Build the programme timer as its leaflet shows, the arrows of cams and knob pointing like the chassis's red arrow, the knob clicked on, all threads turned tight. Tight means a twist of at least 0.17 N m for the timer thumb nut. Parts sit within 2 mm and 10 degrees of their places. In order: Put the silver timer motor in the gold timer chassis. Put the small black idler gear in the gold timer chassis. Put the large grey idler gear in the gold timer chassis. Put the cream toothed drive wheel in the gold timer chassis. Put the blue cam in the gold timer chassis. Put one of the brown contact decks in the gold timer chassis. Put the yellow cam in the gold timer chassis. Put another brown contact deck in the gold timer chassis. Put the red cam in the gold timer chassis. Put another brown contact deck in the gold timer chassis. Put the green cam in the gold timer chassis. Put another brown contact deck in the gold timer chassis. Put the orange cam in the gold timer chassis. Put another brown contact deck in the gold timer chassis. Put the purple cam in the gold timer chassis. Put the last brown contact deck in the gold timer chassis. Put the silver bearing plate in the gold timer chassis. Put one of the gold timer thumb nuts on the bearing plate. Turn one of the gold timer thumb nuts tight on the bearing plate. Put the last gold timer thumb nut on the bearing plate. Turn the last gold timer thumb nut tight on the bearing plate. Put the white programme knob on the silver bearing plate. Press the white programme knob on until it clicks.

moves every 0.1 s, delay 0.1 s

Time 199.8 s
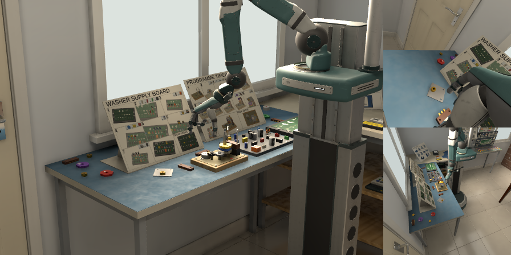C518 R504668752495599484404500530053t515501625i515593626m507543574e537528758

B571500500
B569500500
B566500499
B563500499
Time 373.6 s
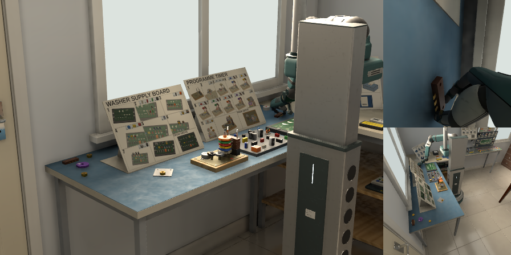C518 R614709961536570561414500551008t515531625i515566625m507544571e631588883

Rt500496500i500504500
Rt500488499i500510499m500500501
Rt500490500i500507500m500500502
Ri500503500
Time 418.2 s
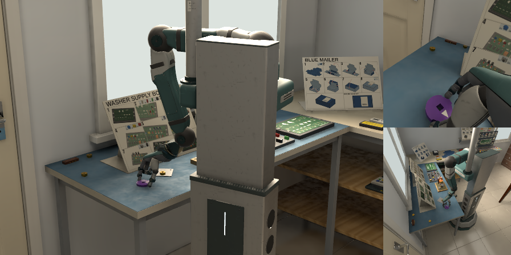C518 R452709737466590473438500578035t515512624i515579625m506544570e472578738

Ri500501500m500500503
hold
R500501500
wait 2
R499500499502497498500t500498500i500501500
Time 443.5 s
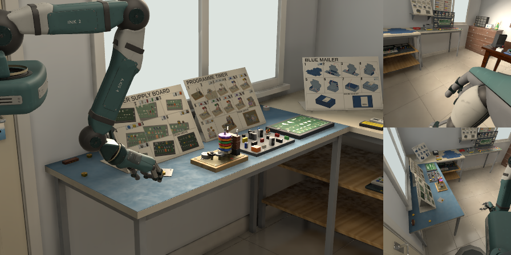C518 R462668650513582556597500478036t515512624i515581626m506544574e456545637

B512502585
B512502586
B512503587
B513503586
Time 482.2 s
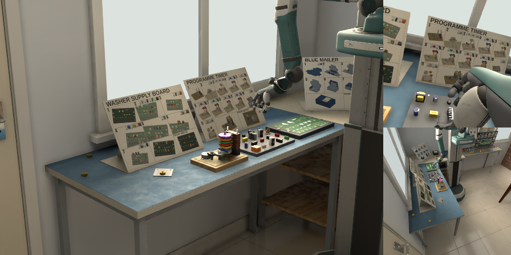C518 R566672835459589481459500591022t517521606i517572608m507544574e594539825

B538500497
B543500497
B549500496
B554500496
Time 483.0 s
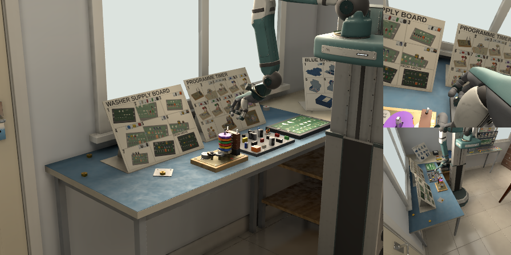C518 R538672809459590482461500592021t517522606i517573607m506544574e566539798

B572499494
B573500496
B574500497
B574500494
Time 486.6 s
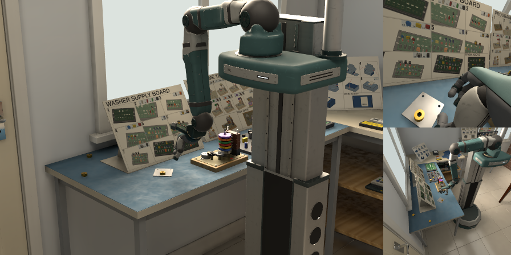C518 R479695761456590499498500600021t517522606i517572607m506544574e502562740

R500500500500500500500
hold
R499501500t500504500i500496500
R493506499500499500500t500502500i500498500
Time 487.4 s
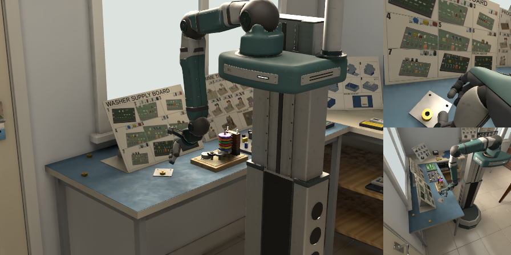C518 R474701760455589497495500600016t517525606i517569607m506544574e499567738

R486523498500498501500i500500501
R493520499t500502499i500498499
R498517499t501501500i500501500
R500510500500500500500i500501500
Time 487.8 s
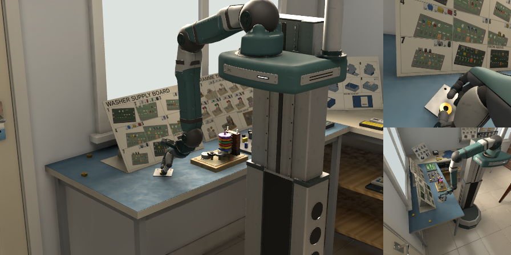C518 R467711759454589496491500600015t517526606i517568608m506543574e497577733

Ri500501500
hold
hold
Rt500505500i500496501
R500501500
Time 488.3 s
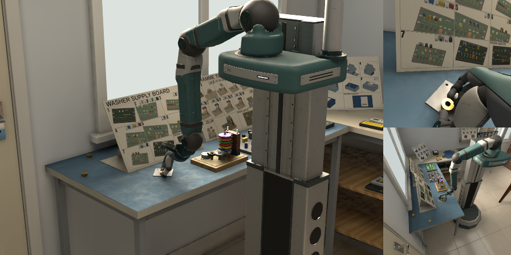C518 R467713759454589495491500600015t518526606i517568607m506543574e498580732

Ri500495500
Rt500498500i501495500
Ri501495500
Ri500495500
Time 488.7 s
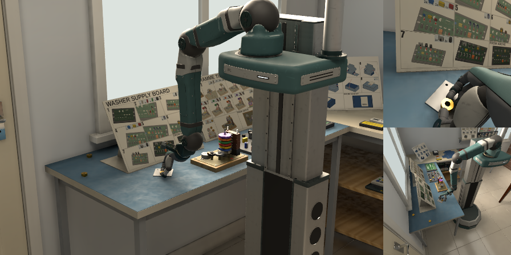C518 R467713759454589496491500600010t518529606i518563608m506543574e498580732

Rt500501499i500499499
Rt500505498i500497498m500500498
Rt500508497i501494496m501500497
Rt500508497i501492496
Rt501509497i502490496m500500497
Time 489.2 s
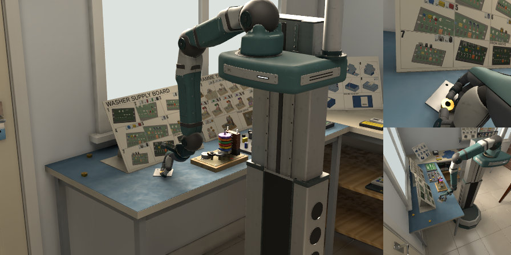C518 R467713759454589496491500600008t518530606i518562607m506543572e498580732

Rm500500497
Rm500500497
Rm500500497
hold
R500500500m500500497
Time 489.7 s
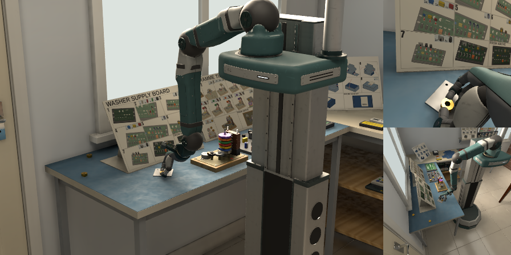C518 R467713759454589496491500600008t518530606i518562608m506544567e498580732

R500492500
R500482500t500506497i501491496m500500497
R500472502t499503498i500494497m500501498
R501465505500501500500t499502498i500495497m500501498
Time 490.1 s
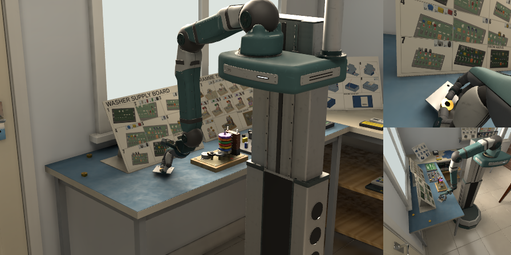C518 R467708759454589496491500600007t518530607i518562608m506544564e497576733

R503455511500502500500t499503498i501494497m500501499
R505446516500503500500t499504498i501493497
R505443519500504500500t500505497i502492496
R505447519500503500500t500506497i502491496
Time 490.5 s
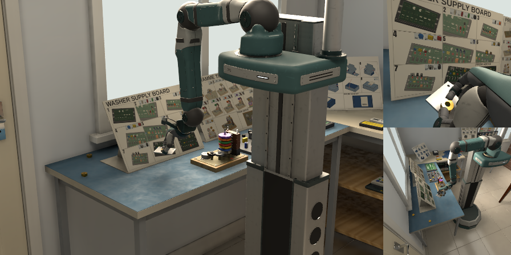C518 R469688765454589497495500600008t518530607i518562608m506545563e497558738

R504460515500503500500t500507496i502490495
R503473510t500508496
R502486505
hold
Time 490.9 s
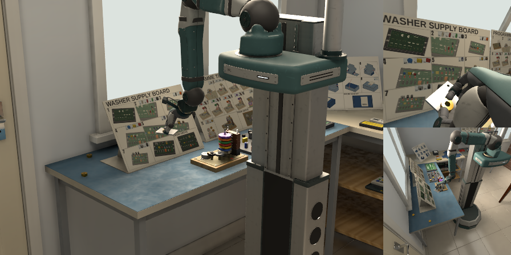C518 R470673770453589499498500600008t518531607i518562608m506545563e500540739

hold
hold
R500500500500500500500
R499500500 B502500500
B509500501
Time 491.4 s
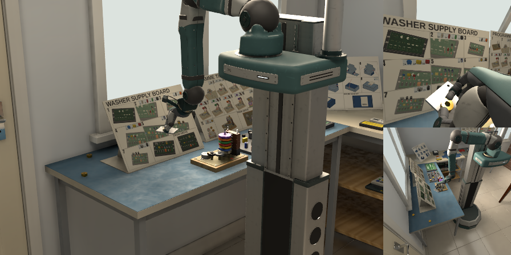C518 R470672771454589499498500600008t518531607i518562608m506545563e501539739

B521500503
B529500505
B525500505
B513500501
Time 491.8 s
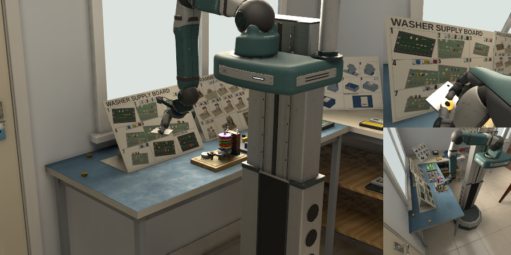C518 R462672764454589499497500600008t518531607i518562608m506545563e492539732

B502500492
B498500478
R501500500 B499500462
B500500448
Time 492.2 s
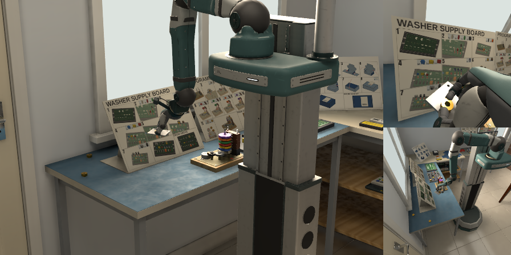C518 R464672765453588500500500600008t518531607i518562608m506545563e494539733

R500500499 B500500438
B500500431
B500500426
R500499500 B500500425
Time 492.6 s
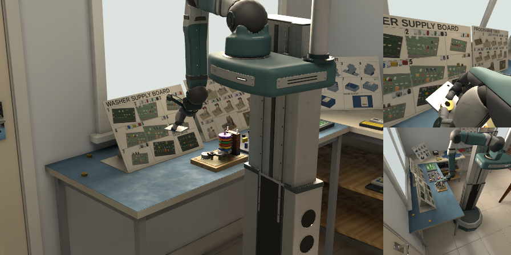C518 R482672778454589508517500599008t518531607i518562608m506545563e505539742

B500500428
B500500434
B500500442
B500500453
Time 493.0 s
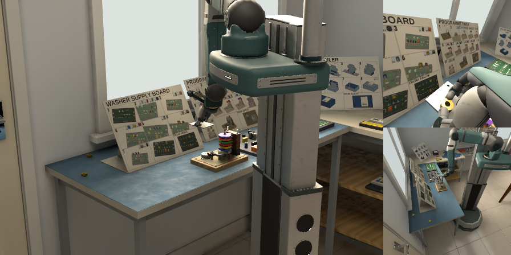C518 R506672790457589517538500593008t518531607i518562608m506545563e521539750

B500500466
R499500499 B500500481
hold
hold
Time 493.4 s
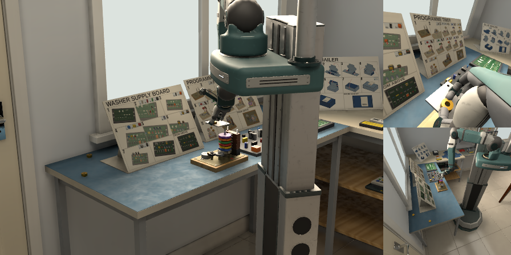C518 R519672794459589522547500588008t518531607i518562608m506545563e530539752

hold
R511499502499501498500 B500500500
R522499504499502497500
R526498504499503497500
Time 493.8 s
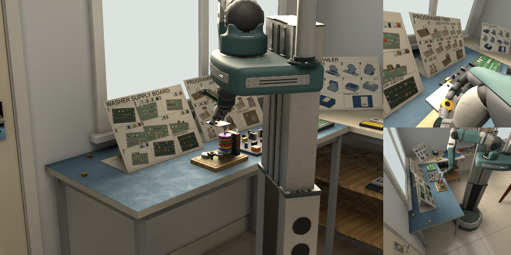C518 R520672794460589522548500588008t518531607i518562608m506545563e531539752

R523499503499502497500
R514499502499501498500
hold
hold
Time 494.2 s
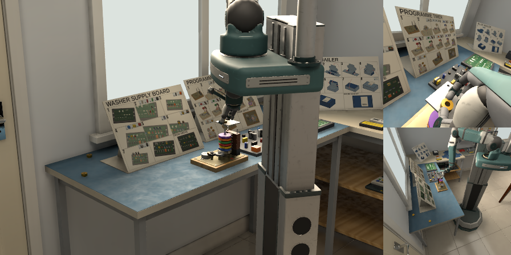C518 R529672796464591521550500586008t518531607i518562608m506545563e537538752

hold
R501505499501500500500
R501510498502500499500
R501510498
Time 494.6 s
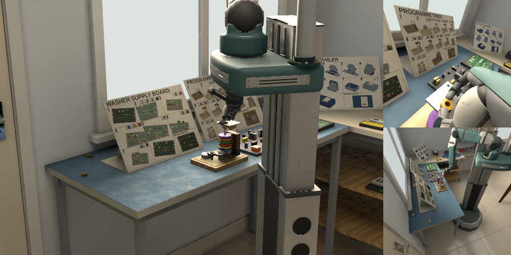C518 R530673796464591522550499586008t518531607i518562608m506545563e537539752

R500507499501500500500
R500504499501500500500
R500501500
hold
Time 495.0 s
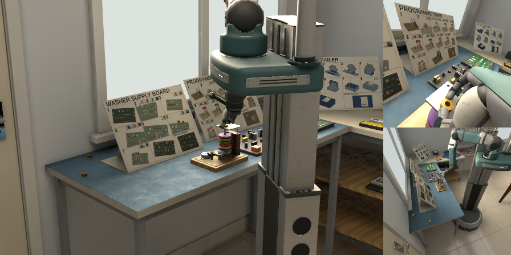C518 R530676795464590523550497587008t518531607i518562608m506545563e537543753

hold
R500502500t499507496i502489494
R500504500
R500505500
R500504500
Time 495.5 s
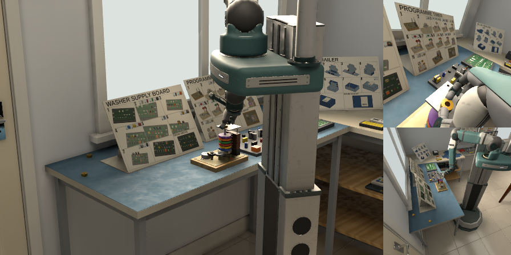C518 R530677796464590523550497587008t518531607i518562608m506545563e537544753

R500502500
hold
hold
R500502500500499499500
R500505500
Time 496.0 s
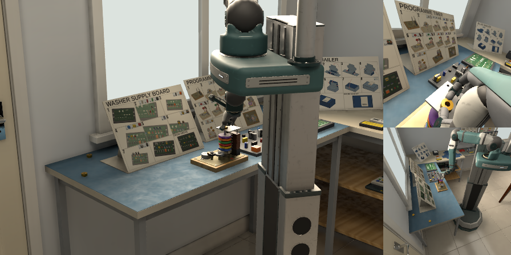C518 R530678796464590523550497587008t518531607i518562608m506545563e537545753

R500509500
R500512500
R500512499
R500507500
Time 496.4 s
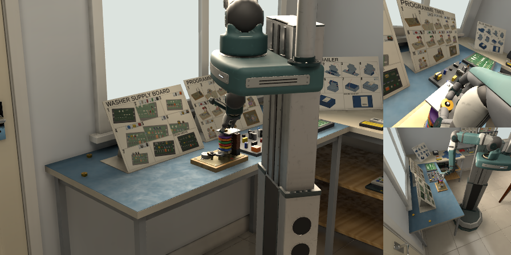C518 R530683796465591523549497587008t518531607i518562608m506545563e537550753

R500503499
hold
hold
Rt500504498i501495497
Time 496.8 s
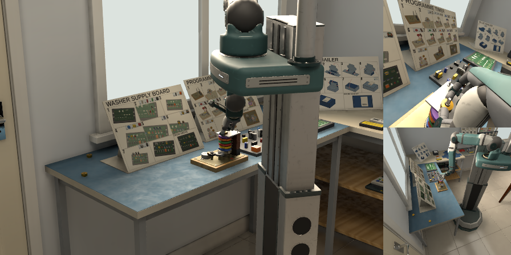C518 R530684796465591523549497587008t518531607i518562608m506545563e537550753

R500500500t501500500i500499500
Rt500498500i500502500
Rt499495502i499504500
Rt498493501i499507500m500499503
Rm500500506
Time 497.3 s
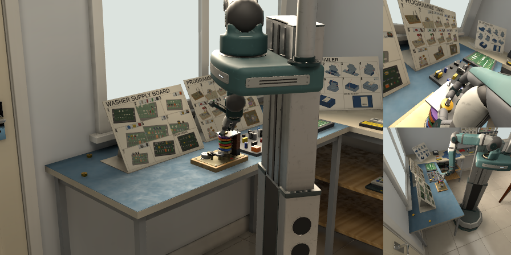C518 R530684796465591523549497587012t518528607i518565608m506545563e537550753

Rt499495499i500503499m500500506
Rm500500506
R500495500t499499499m500499505
R500483500t500502499m500499504
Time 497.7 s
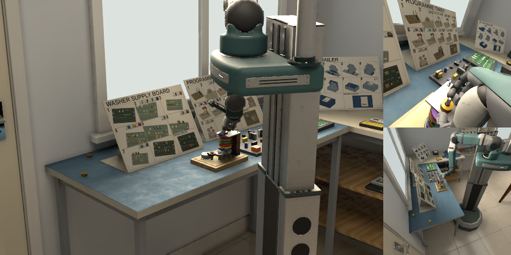C518 R530684796465591523549497587019t517522607i518569607m506544570e537550753

R500476500t500503500m500500503
R500475500
R500482500
R500491500
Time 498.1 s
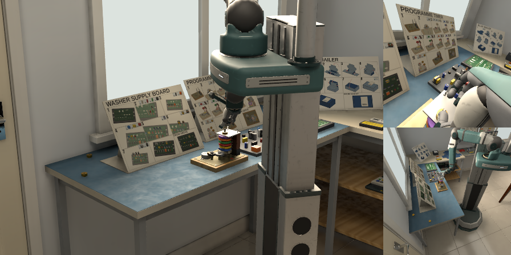C518 R530674796465591523549497587016t517525606i518569607m506544574e537540752

R499498500
hold
hold
R500500500t500500501i499501503
Rt501494508i498508511
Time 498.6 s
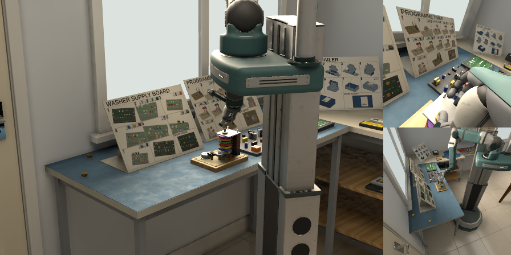C518 R530673796465591523549497587016t517525607i517569608m506544574e537540752

Rt501481516i497522517
Rt500470515i499529513
Rt500471509i500524506
Rt499480501i501513500
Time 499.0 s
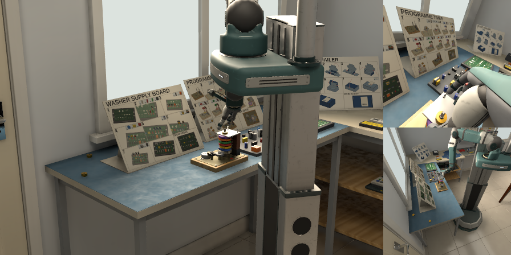C518 R530673796465591523549497587053t518502623i515596625m506544574e537540752

Rt498491499i501507499
Rt498496499i500503499
hold
hold
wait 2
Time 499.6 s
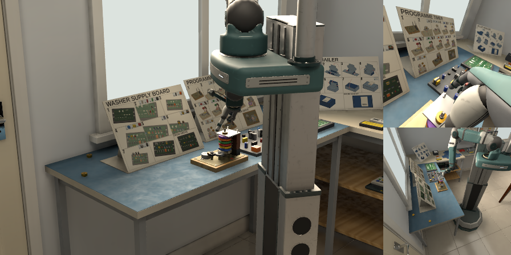C518 R530673796465591523549497587072t515488623i515605624m506544574e537540752

R489500493500496499500t500503501i500494501
R476499485499492497500t500512502i500482502
R461498478498486495500t500511501
R448497475497482494500t500513500i500486500
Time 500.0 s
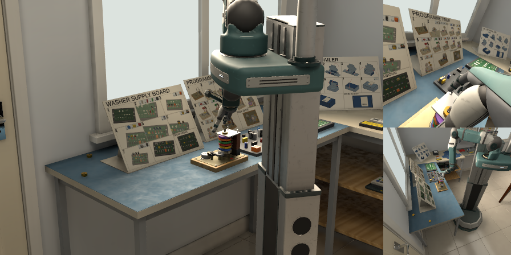C518 R523673791466592519542496591059t516495625i515594625m506544574e534539752

R439495477497478493500t500510500i500489500
R435493480498476493500t500511500i500488500
R434491480498475492500t500513500i500489500
R434491477499474492500t500511500i500495500
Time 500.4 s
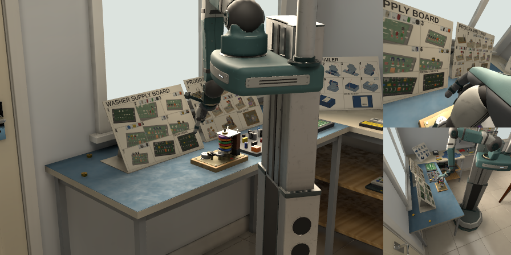C518 R499671782472596506510497599038t516508625i515578626m506544574e517535750

R435491473500474492500t500510500i500496500
R436491468500474492500t500499500i500497500
R438491465501474493500t500504499i501490498m500500498
R440491462502473493500t500501500i500498500m499500500
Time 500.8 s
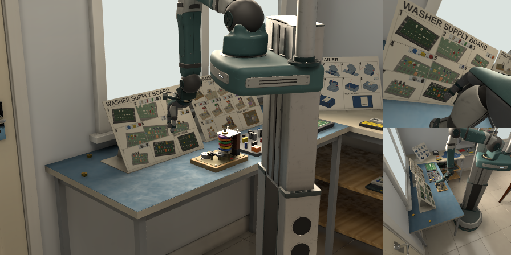C518 R473667770484599497472498596027t515516625i515573625m506544574e498529741

R442491457503473493500t500509499i500494499m500500499
R444491455503473493500t499502500i499505501m500500501
R443492459504474494500
R440493466504476495500t500499500
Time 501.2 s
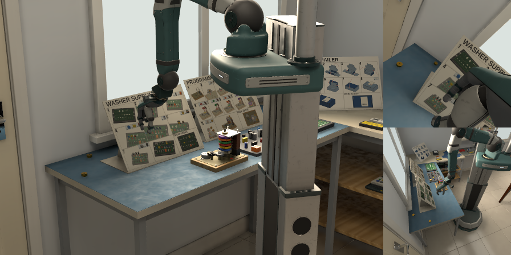C518 R451664753496600498437499578020t515522624i515570625m506544573e482524729

R436496485503481496500
R434498503502487498500
R433499514502491499500
R433499517502492499500
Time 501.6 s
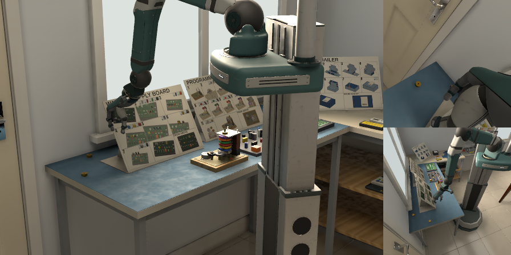C518 R421662751501600502418500558022t515521624i515573625m506544574e470527717

R437499517502493499500
R443499516502494499500
R456500513501496500500
R470500509501498500500
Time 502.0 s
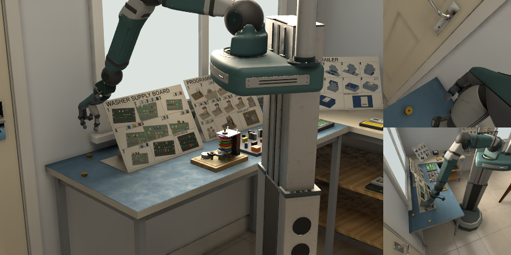C518 R399662757503600504414501550022t515521624i515573625m506544574e466535715

R485500505501499501500
R495499501
hold
R500500500500500500500
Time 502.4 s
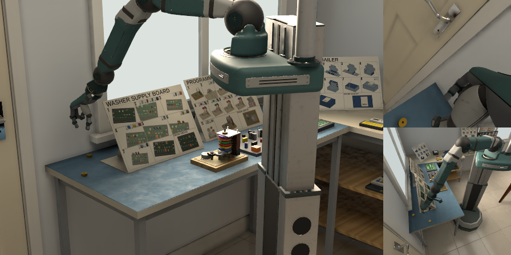C518 R393662759502600505413500549022t515521624i515573625m506544574e465540715

hold
hold
hold
R500504500e500504500
R500510500e500511500
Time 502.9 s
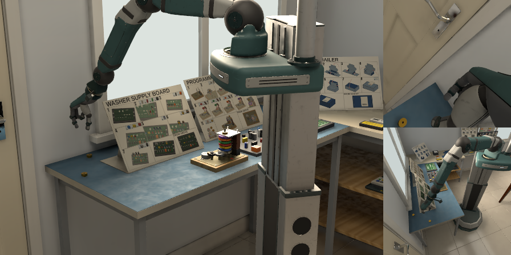C518 R393662759503600505413500549022t515521624i515573625m506544574e464540715

R500518500e500518500
R500524500e500523500
R500526500e499526500
R501526500e500525500
